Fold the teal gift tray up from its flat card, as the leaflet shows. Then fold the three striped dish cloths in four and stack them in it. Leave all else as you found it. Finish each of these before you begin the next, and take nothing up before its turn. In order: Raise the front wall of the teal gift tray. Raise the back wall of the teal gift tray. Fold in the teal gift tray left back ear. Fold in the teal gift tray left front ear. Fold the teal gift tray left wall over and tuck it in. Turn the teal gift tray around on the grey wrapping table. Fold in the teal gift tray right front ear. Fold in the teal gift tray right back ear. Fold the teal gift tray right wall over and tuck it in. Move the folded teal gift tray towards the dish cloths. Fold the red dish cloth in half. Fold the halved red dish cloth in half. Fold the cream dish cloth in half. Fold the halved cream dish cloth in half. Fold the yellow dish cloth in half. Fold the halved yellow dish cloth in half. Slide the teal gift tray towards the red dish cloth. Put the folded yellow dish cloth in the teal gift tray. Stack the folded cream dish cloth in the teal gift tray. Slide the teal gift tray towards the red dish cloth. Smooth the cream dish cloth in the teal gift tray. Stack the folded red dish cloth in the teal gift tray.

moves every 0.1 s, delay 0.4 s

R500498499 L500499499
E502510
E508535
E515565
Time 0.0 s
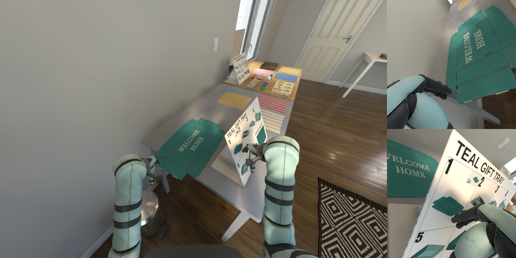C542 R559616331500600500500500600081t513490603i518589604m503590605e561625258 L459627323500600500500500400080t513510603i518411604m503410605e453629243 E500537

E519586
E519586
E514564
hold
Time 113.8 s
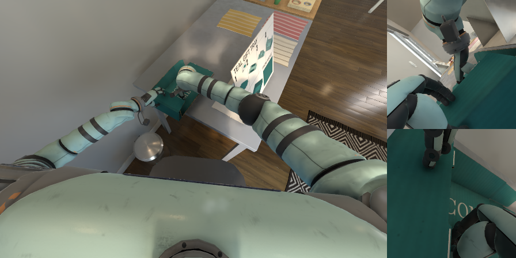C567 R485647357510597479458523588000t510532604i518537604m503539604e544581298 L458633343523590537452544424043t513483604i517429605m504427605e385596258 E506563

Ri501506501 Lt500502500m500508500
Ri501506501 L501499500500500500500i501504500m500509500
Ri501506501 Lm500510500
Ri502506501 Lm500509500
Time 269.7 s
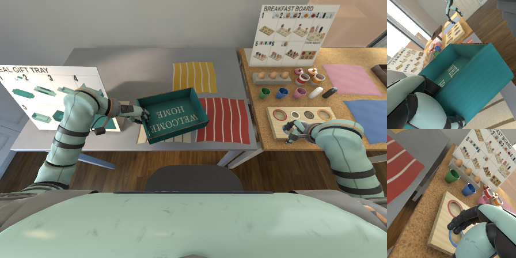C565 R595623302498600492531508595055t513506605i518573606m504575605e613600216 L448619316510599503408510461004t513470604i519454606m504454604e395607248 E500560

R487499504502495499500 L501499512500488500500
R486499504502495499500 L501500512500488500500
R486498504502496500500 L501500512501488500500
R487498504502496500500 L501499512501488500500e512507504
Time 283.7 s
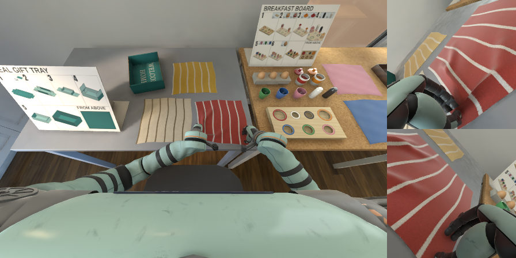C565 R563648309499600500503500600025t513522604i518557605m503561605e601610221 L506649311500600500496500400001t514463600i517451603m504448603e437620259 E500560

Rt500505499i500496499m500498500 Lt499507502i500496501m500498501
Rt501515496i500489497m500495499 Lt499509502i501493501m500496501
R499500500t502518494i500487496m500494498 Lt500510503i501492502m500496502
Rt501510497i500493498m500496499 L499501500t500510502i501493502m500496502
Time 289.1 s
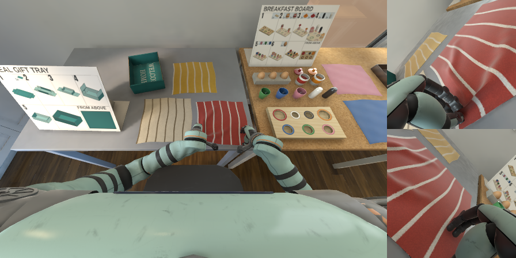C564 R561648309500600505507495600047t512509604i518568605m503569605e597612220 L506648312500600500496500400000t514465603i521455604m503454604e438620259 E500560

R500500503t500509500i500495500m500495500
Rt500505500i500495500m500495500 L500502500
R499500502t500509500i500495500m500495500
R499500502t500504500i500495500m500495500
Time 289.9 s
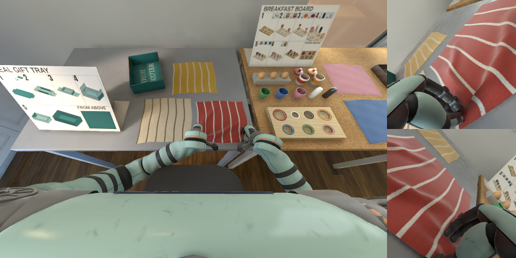C564 R561648310500600505507495600024t512519604i518556605m503557605e597613221 L506648312500600500496500400000t514465603i521455604m503454604e438620259 E500560

R500501502t500505500i500494500m500495500
R500501502t500505500i500494500m500495500
Rt500505500i500494500m500495500
R500501501t500506500i500493499m500494500
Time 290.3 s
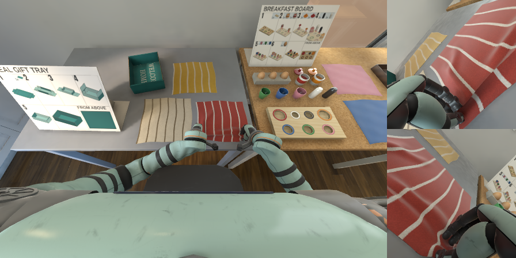C564 R561648311500600505507495600015t512524605i518551606m503552605e597613222 L506648312500600500496500400000t514465603i521455604m503454604e438620259 E500560

Rt500506500i500493498m500494500
Rm500494499 L500501500
Rt500508497i499495498m500496498
Rt501520493i498488495m501493496
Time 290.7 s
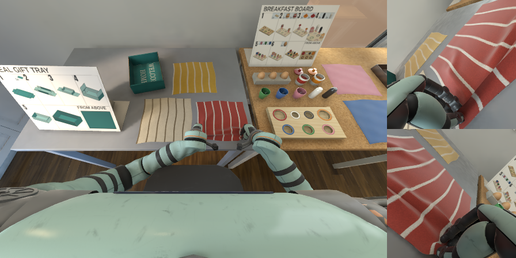C564 R561648312500600505507495600004t513529605i518544606m503546606e597613223 L506648312500600500496500400000t514465603i521455604m503454604e438620259 E500560

Rt503529487i497482491m501490494
Rt503531486i497480490m501489494
Rt503531485
R500499500 L500499500
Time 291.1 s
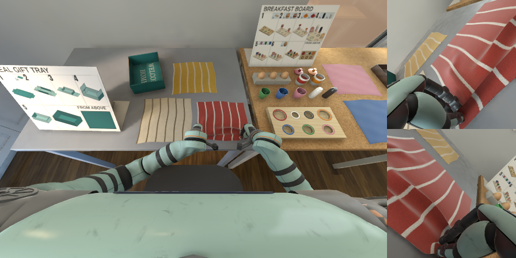C564 R561648312500600505507495600000t513529606i518542605m503543606e597613223 L506648312500600500496500400000t514465603i521455604m503454604e438620259 E500560

R501495501t504531485 L500495501
R500491502 L500491501
R500489501 L499488501
R500489501m502489494 L499488501
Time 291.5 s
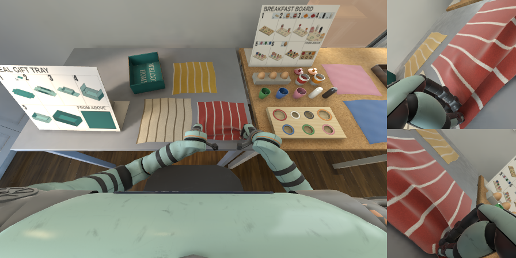C564 R561648312500600505507495600000t512530605i518538604m503541606e597613223 L506648312500600500496500400000t514465603i521455604m503454604e438620259 E500560

R499489501 L499489501
R499489501 L499489501
R499490501t505526487 L499489501
R499492500m500487493 L499492500
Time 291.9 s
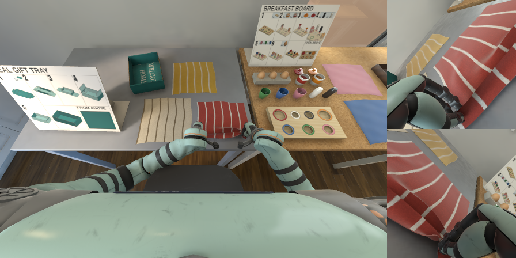C565 R561645312500600505507495600000t511535604i517534602m502543606e597613223 L506645312500600500496500400000t514466604i521455604m503454604e439620258 E500560

L499496499
R500498499
L499498499
hold
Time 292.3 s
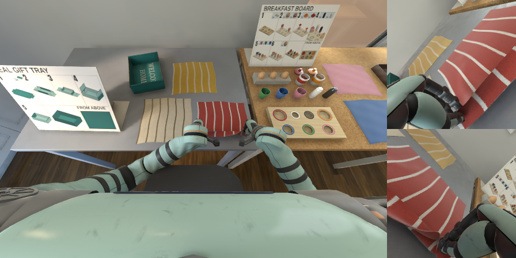C565 R561641313500600505507495600000t511535604i517534603m504543607e597613225 L506641313500600500496500400000t514465603i521456604m503454604e441620258 E500560

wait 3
R499492502499500499500 L499493503
R500486505498499499500 L500487506
R500485506498499500500 L500485507e506498507
R500485506498499500500 L500485507e506498507
R500485505498499500500 L500485507e507498505
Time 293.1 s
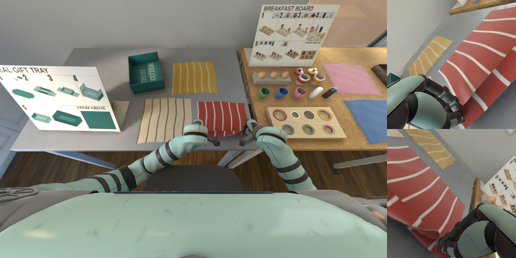C565 R561640313500600505507495600000t511535604i517534603m505544607e597614225 L506640313500600500496500400000t514465603i521456604m503454604e441620258 E500560

R499485505498499500500 L500486506e507497505
R500487508498500500500 L500487508
R500490511 L500490511
R500491512 L499491513
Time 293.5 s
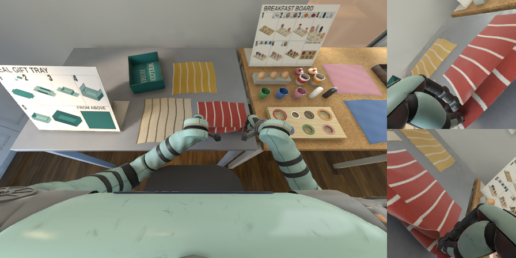C565 R562634316500600502506498600000t511535604i517534603m505544607e596614232 L506634316500600500496500400000t514465603i521456604m503454604e445619261 E500560

R500490512 L499490512
R500490512 L500490512
R499490512 L500491512
R500493514 L499494513
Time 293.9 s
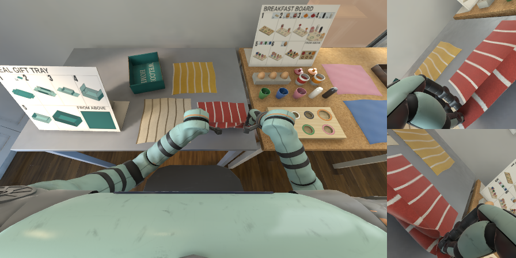C565 R562630320500600500506500600000t511535604i517534603m505544607e595615238 L507630320500600500496500400000t514465603i521456604m503454604e447618263 E500560

R500496515 L500496515e498494515
R500497516 L500497516e494491520
R500498516 L500498516e491489522
R500498515 L499498516e489487523
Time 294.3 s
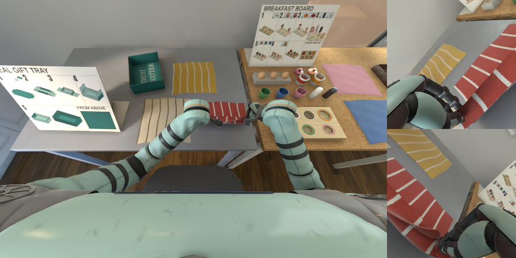C565 R562626325500600500506500600000t511535604i517534603m505544607e594615245 L507626326500600500496500400000t514465603i521456604m503454604e449616267 E500560

R501498515 L499498515e489486523
R501500515 L500500514e489486522
R500504514 L499504514e489486520
R500505514 L499505514e492488515
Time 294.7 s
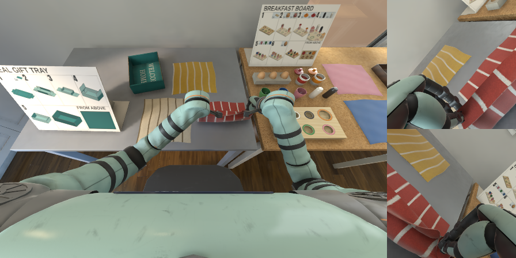C565 R563626333500600499506501600000t511535604i517534603m505544607e593614251 L507626333500600500496500400000t514465603i521456604m503454604e448612275 E500560

R500505514 L499505514e497491511
R500505513 L499505514e499493509
R500506513 L500506514e500493508
R500508513 L500509513e500494507
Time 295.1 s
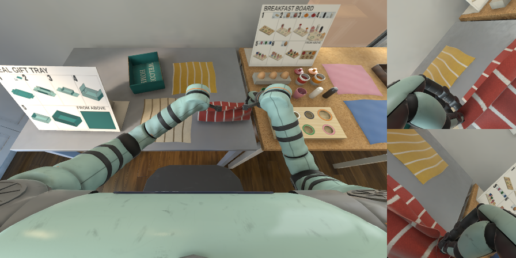C565 R563627340500600499506501600000t511535604i517534603m505544607e593612256 L508627340500600500496500400000t514465603i521456604m503454604e443606284 E500560

R500512513 L499512513e500494506
R501514513 L499514513e501495506
R500512512 L499513512e502495505
R500507506 L499507507e501497503
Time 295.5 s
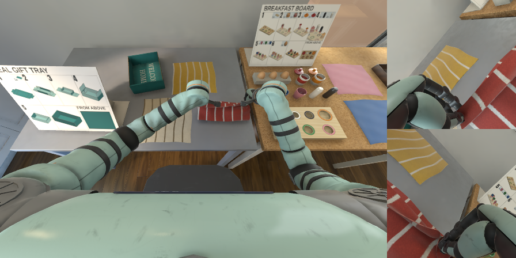C565 R563630346500600499506501600000t511535604i517534603m505544607e592611260 L508630347500600500496500400000t514465603i521456604m503454604e442602288 E500560

R500501501 L499501501e500499501
L499499498
hold
hold
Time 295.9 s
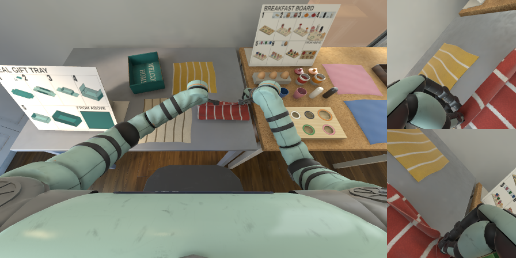C565 R564637353500600499506501600000t511535604i517534603m505544607e591611263 L508637353500600500496500400000t514465603i521456604m503454604e443600291 E500560

hold
R499502500 L499503499
R498506500 L499507500
R498508499 L499507500
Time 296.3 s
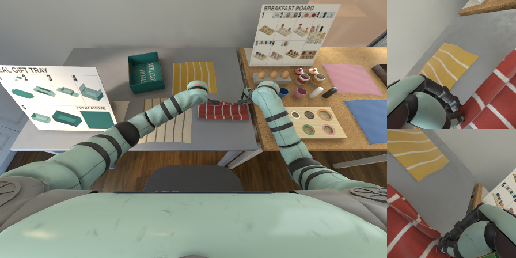C565 R564637353500600500506500600000t511535604i517534603m505544607e591611263 L508637354500600500496500400000t514465603i521456604m503454604e443600291 E500560

R498508499 L499507500
R498507499 L499508499
R498507500 L499508499
R498508500 L499507500
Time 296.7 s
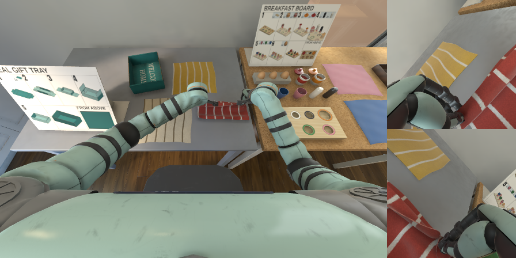C565 R564639353500600500506500600000t511535604i517534603m505544607e591611263 L508639354500600500496500400000t514465603i521456604m503454604e443600291 E500560

R498507500 L499506500
R499503499 L499503499
L499500499
hold
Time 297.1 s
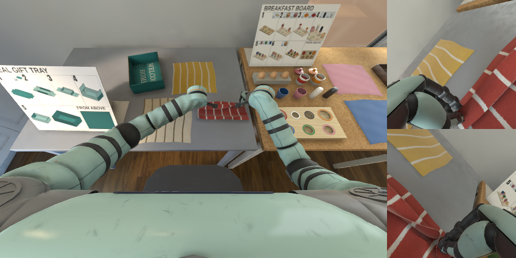C565 R563643353500600500506500600000t511535604i517534603m505544607e590611263 L508644354500600500496500400000t514465603i521456604m503454604e443601290 E500560

hold
Rt504521490i499492496m499491495 Lt501481491i496510495m500504498
Rt502499500i501511504m498509500 Lt499502500i498495501m500489502
Rt502472502i503536505m499527500 Lt499527502i498473502m500477502
Rt503462501i502540503m501529499 Lt499536501i500469501m500468500
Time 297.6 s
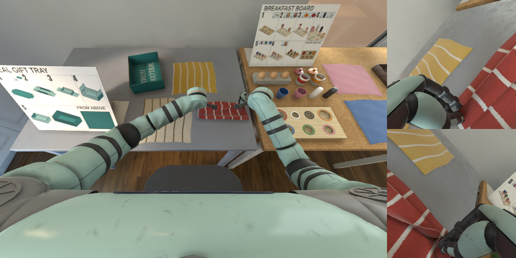C565 R563645353500600500506500600000t511535604i517534603m505544607e590612262 L508645354500600500496500400000t514465603i521456604m503454604e443601290 E500560

Rt502465500i500532500m501523499 Lt499533500i499470499
Rt501481498i498519497m501515498 Lt500518499i499484499
Rt500493499i499515497 Lt500507499i499494499
Ri500511497
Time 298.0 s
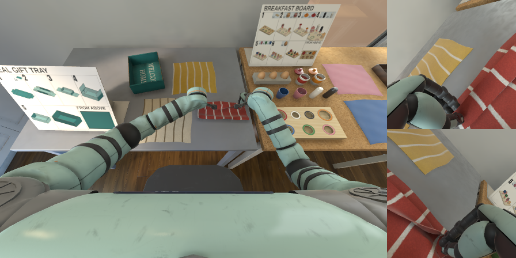C565 R563645353500600500506500600020t511524606i519553608m502560608e590612262 L508645354500600500496500400024t513477605i519441607m503439607e443601290 E500560

hold
Ri500505498 L500498500
Ri500504498
Ri500504498
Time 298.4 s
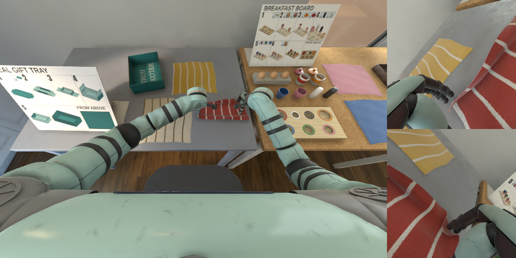C565 R563645353500600500506500600066t513498605i517575608m504579606e590612262 L508645354500600500496500400069t513502605i518419606m503420605e443601290 E500560

R499497500i500504498 L499497499
hold
hold
hold
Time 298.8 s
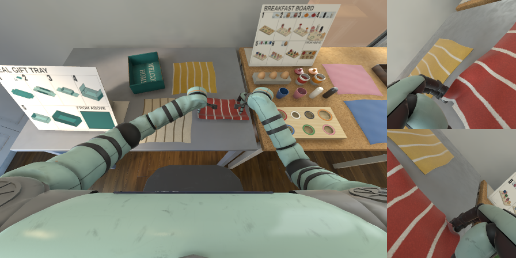C565 R563645353500600500506500600070t512498605i517579607m504580605e590612262 L508645354500600500496500400069t513502604i518420605m503420605e444601290 E500560

R500498499 L500498499
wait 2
R499498499 L499498499
hold
L499498499
hold
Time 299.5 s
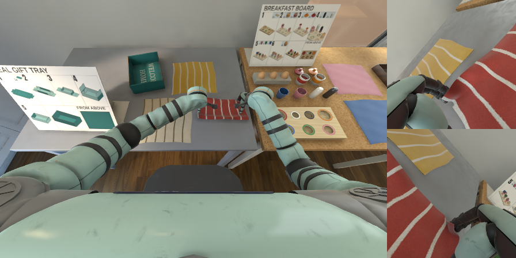C565 R563645353500600500506500600070t512498605i517580607m504580605e590611262 L508645354500600500496500400070t513502604i518420605m503420605e444601290 E500560

hold
R499496504503500500500 L499496505503499500500
R499493510506500500500 L498494510506499500500
R499493511507500499500 L498494511507500500500
R499492510507500499500t500501500i500505499m500497500 L497493510506501499500t500497500i500503500m500503500
R500485506504500500500t500504500i500499499m500495500 L492486506503504499500t500495500i500505500m500505500e488493507
R501478502500500500500i500495499 L488478503500507500500t500495500i500505500m500505500
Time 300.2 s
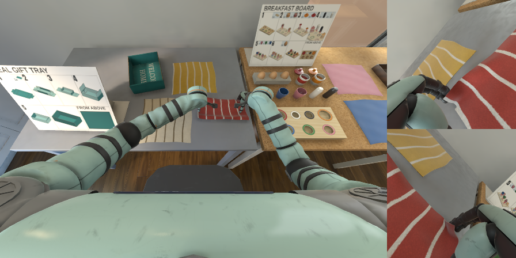C565 R563644355500600503506497600070t512498605i517580607m504580605e590611263 L508644356500600503496503400070t513502604i518420605m503420605e444600290 E500560

R501475500498500500500t500503500m500497500 L486475501499509500500t500493500i500505500m500502500
R502476498498500500500t500503500m500498500 L485477500498509500500t500498500i500501500m500502500
R504482487497499500500t500503500i500507499m500498500 L483484495497511501500
R506489475497498500500t501512500i500500501m500495500 L481493489497514501500
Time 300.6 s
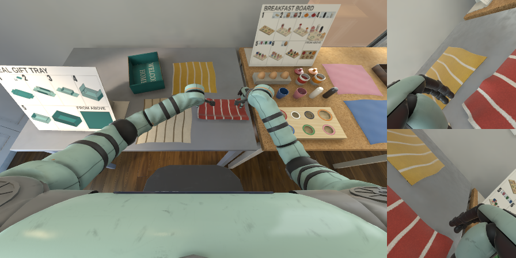C565 R563639359501600510506490599066t512500605i517580607m504577605e590611264 L506639360501600509492509401063t513499604i518423605m503423605e441599292 E500560

R507493470497498500500t500499500i500500499m500499500e514501482 L481496486497515501500
R507493469497498500500t500508500i500492500m500497500 L481496486497515501500
R507493469497497500500t500496500i501498499m500502500 L481497487497515501500
R507494472496498500500m500502500 L482498488497514501500
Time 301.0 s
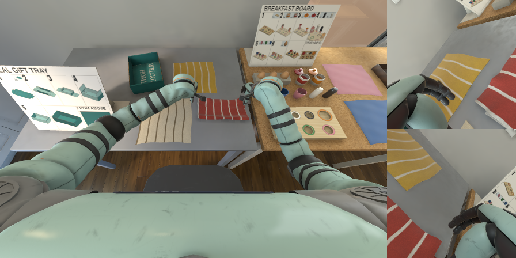C565 R565631354500600506504494600059t513505605i517579606m504574605e593610263 L498632358501600505473506404057t513495604i518425605m503425605e428595293 E500560

R504496483497499500500 L489498492497508500500
L496498497
hold
R500499499 L500499500500500500500
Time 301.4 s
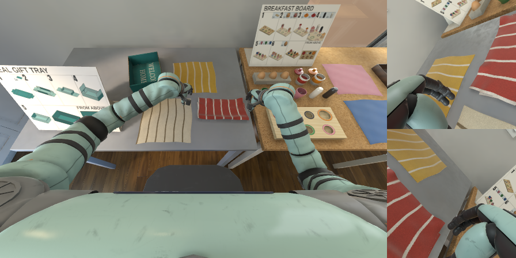C565 R568628343500600502501498600053t513508605i518574606m504573605e598610256 L491631354500600502454502411057t513496604i518425605m503425605e419594293 E500560

hold
hold
hold
hold
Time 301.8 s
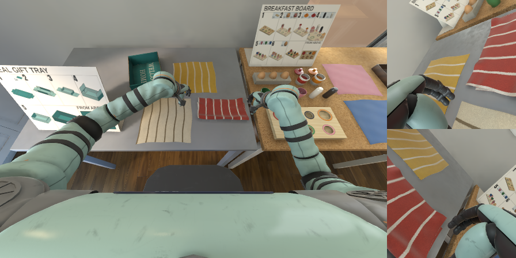C565 R569628340500600500500500600057t513505605i518575605m504574605e599610254 L489631352501600500450500413057t513496604i518425605m503425605e415592292 E500560

R500499498
hold
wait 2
R497503510498500500500t500502500i500495500m500495500 L509503504498495501500t500495500i500505500m500505500
R495508522495500500500 L518507509495490502500t500493500m500502500
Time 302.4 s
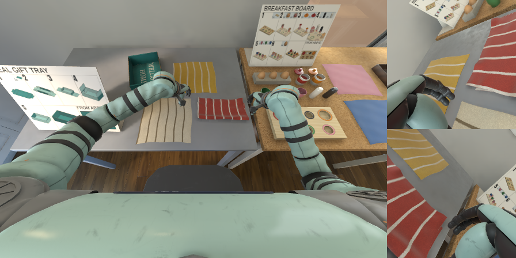C565 R569628339500600500500500600057t513505605i518575605m504574605e599610253 L489631353501600500450500413057t513496604i518425605m503425605e415592292 E500560

R495511526494500500500m500496500 L522508511494488502500t500498500i500502500m500502500
R495511525494500500500t500502500 L523508511494488502500t500496500i500504500m500502500
R494509524494500500500 L522507510495488503500t501486498i500510499m500506499
R494509524494500500500t500502500 L522506509495488503500t500497500i500502500m500501500
R494509524495500500500i500498500m500499500 L522506509495488502500t500503500i500498500m500500501
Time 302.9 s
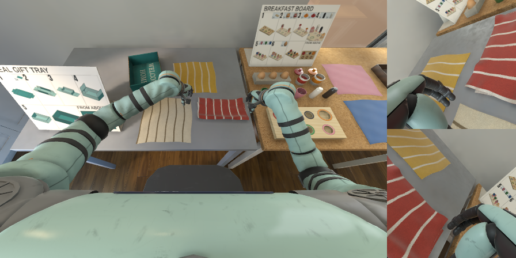C565 R568631346500600495500505600052t513506605i518571605m504570605e596609262 L494633355499600495459495409050t513491604i518429605m503428605e425593296 E500560

R494509523495500500500t500510499i499492499m500496499 L520507509495489502500m500498501
R496511514t500501500i499500500m499500500 L512510505497493501500
R499513504i500502500m500501500 L503512501i500499500
R499513498t500496500 L499512499t500501500
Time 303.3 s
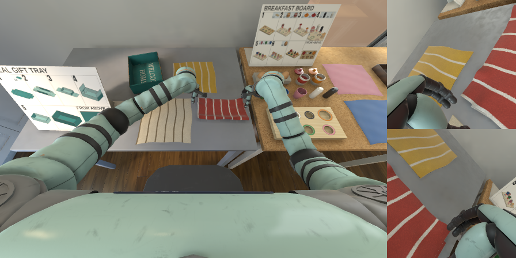C565 R566636357500599485500515599050t513508605i518570605m504570605e591605274 L504637360497599485477484404039t513484604i518434605m503431605e442590299 E500560

R499511497 L498512498
R499506499 L499507498
hold
hold
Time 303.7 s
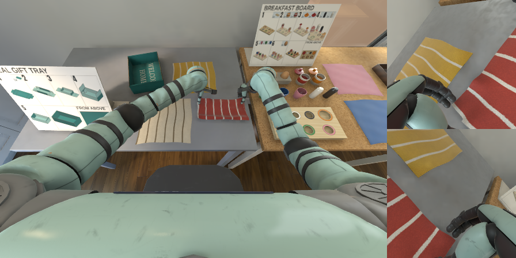C565 R565643361500598481500519598046t513510605i517568605m503569605e588604277 L509643362497598480486480403047t513490604i518431605m503430606e449589299 E500560

hold
R499498498 L499498499
L499499499
hold
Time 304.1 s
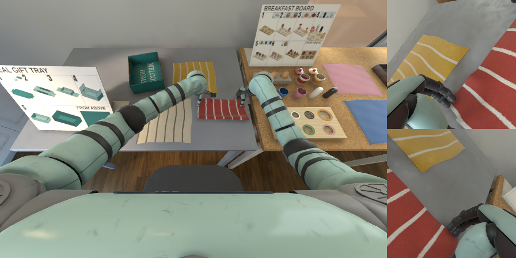C565 R565646362500598481500519598048t513509605i518569605m504569605e588605277 L509646362497598481485480403047t513491604i518431605m503430606e450589299 E500560

R499499499 L499500498
L499501498
R499499496 L499500496
R499499493 L499500493
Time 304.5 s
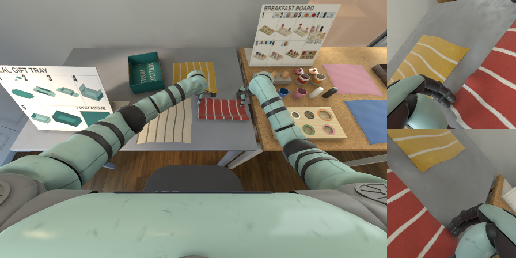C565 R565645361500598481500519598048t513509605i518569605m504569605e588605277 L509646362497598481485481403047t513491604i518431605m503430606e450589299 E500560

R500498492 L499500492
R500497492 L498500492
R499498493 L498500492
R499499493 L499500492
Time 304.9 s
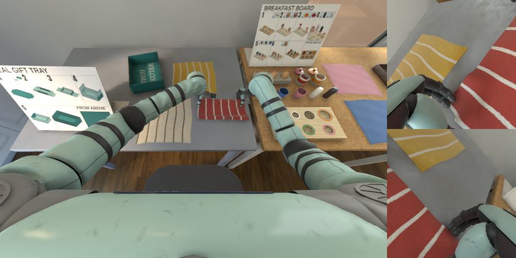C565 R564646361500598481500519598048t513509605i518569605m504569605e588605276 L509646361497598481485481403047t513491604i518431605m503430606e450590298 E500560

R499499493 L499499492
R499498493 L499499492
hold
Lm501501499
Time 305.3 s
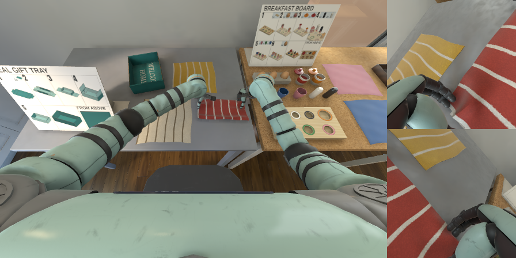C565 R565646358500598481500519598048t513509605i518569605m504569605e589606273 L509647358497598481485481403047t513491604i518431605m503430605e447592297 E500560

hold
hold
hold
Lm499499501
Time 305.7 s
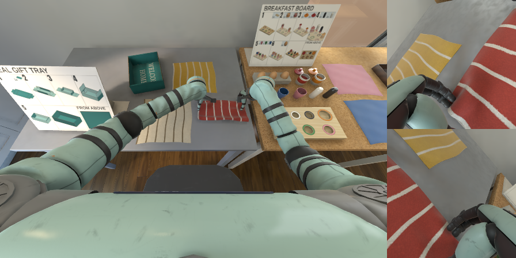C565 R565646356500598481500519598048t513509605i518569605m504569605e590607272 L509647356497598481485481403047t513491604i518431605m504431605e446593296 E500560

R499493499501499500500 L499494498501500500500
R499483499503499500500 L499485499504500499500
R500477499505498500500 L499478500505500499500
R499476500506498500500 L499475500505499499500
R495480499505495500500t500503500i500498500m500499500 L493479495505499499500t500498500i500501500m500501500
R488488497503489501500t500510499i500494500m500497500 L481487488504499499500t500491500i500505500m500503500
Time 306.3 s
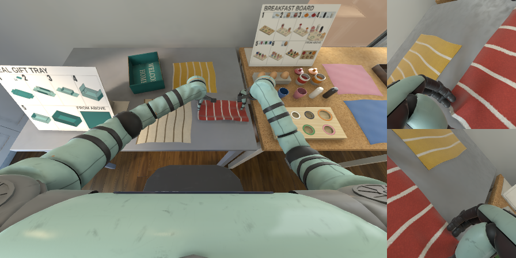C565 R564643356500599483499517599048t513509605i518569605m504569605e590607271 L509644356497599484485484402048t513491604i518431605m503430605e445594296 E500560

R483493496502485501500t500504500i500498500m500499500 L473491482502499500500t500498500i500502500
R481494496502484501500t500499500m500499500 L471492480502499500500t500493499i500505500m500503499
R482494496502483501500i500502500 L471493481502499500500t500502500i500500501m500501500e470507488
R483495496502484501500 L471493481502499500500i500499500e470505488
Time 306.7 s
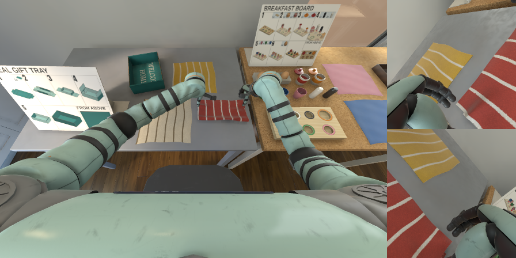C565 R563635356501600490493510599046t513510605i518568605m504569605e592606271 L506636355499600490486490401046t513490604i518431605m503430605e441594296 E500560

R483495496502484501500 L471493481501499500500
R482495495502484501500 L471493481501499500500
R482495495502484501500 L472493480502499500500
R483495496502484502500 L472493480502499500500
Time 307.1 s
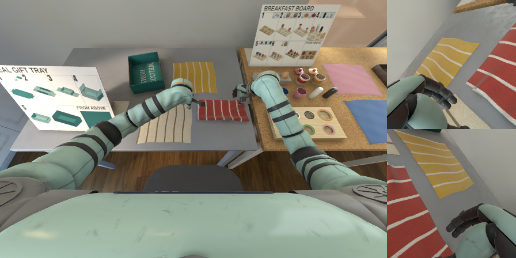C565 R556634355502600493468507595043t513512605i518567605m504568605e594605271 L494633347500600494488494401039t513485604i518434606m503433605e428599291 E500560

R483494496502484502500 L472493481501499500500
R483494496502484501500 L472494481501499500500
R482496496502484501500 L473495482501498500500
R481499496501484501500 L476498484500498501500e478496485
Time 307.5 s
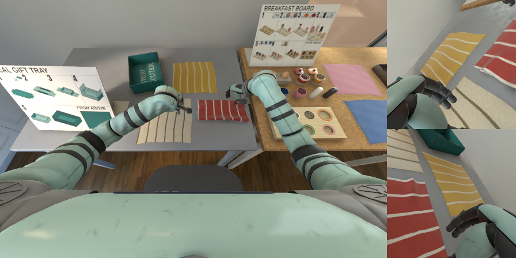C565 R548632353501600497446503584044t513511605i518567605m504568605e594604272 L482630339500600498489498401042t513487604i518433605m503433605e416601283 E500560

R481501497500484501500 L478500486500498501500
R481502498500484501500 L479501487500498500500
R480501498501484501500 L480501486500498500500
R480501497500484501500 L480501486
